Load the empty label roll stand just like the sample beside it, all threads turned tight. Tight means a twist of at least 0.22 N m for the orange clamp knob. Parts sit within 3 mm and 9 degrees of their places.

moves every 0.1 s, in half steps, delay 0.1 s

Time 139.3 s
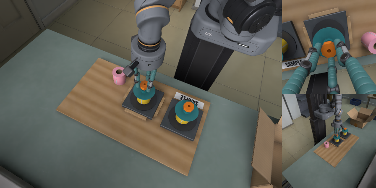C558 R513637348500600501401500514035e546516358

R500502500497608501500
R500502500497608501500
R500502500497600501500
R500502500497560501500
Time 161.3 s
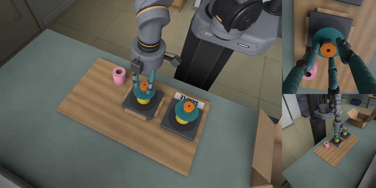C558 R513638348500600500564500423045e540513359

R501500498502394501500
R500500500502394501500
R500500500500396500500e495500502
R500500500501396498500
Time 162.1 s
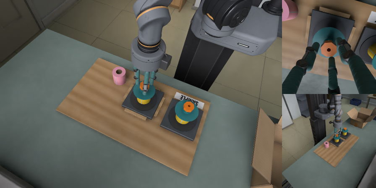C558 R513638347500600500580500559045e537512360

R500500500500442500460
R500500500500490500460
R500500500500546500460
R497500497498590499464
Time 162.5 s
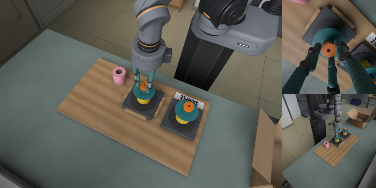C558 R513638348501600500566499575036e536512361

R498500495498608499500
R497500497500612500500
R497500497500612500500
R497500497498610499500
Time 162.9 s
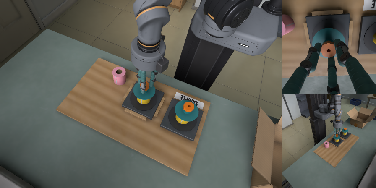C558 R513638348501600500599499513035e538512360

R497500497497610501500
R499500497497612501500
R499500497497612501500
R499500497497612501500
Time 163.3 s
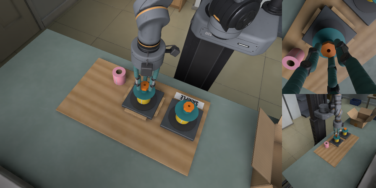C558 R513638348501600500569500428035e540513359

R499500497497608501500
R499500497497608501500
R499500497497608501500
R499500497497610501500
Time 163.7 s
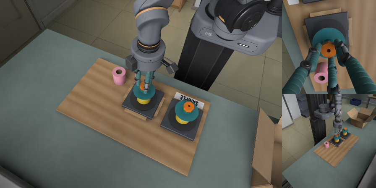C558 R513638348501600501504500400035e541514358

R499500497497608501500
R499500497497608501500
R499500497497608501500
R499500497497610501500
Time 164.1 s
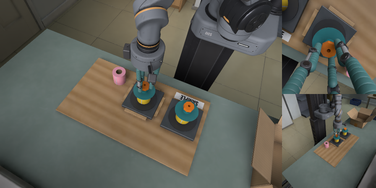C558 R513638348501600501422501438035e543516358

R499500497497608501500
R499500497499608502500
R500500496499608502500
R500500496499600502500
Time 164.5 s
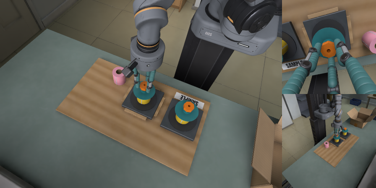C558 R513638348501600500401501515035e544517358

R500500496499564502500
hold
hold
hold
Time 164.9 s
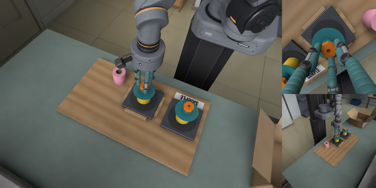C558 R513638348501600501409501541035e545517358

R500500496497504501514
hold
hold
hold
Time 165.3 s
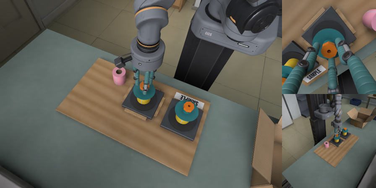C558 R513638347500600500409501542049e545517358

hold
hold
R500488500500500500526
R500468500
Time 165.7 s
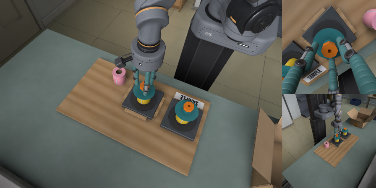C558 R513637347500600500409501542049e546516358

R500448500501498503500
R499434502500496504500
R498430499497492507500
R498434499496488514500
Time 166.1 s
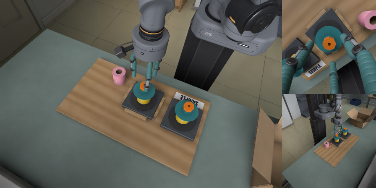C558 R513623347496600499408497539075e556510361

R498446499497486516500
R500460500496488514500
R500478500499492508500
hold
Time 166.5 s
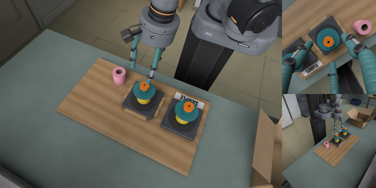C558 R512615347487599496406489532075e566506364

R498500499500500500500
hold
hold
hold
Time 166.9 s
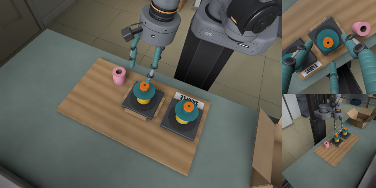C558 R512614347486599496406488531075e567506365

hold
hold
hold
hold
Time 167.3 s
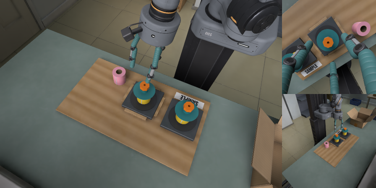C558 R512614347486599496406488532075e567506364

hold
hold
hold
hold
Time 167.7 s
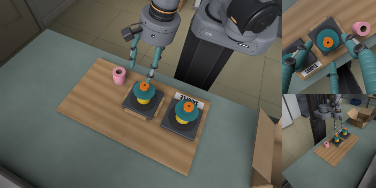C558 R512614347486599496406488532075e567506364

done
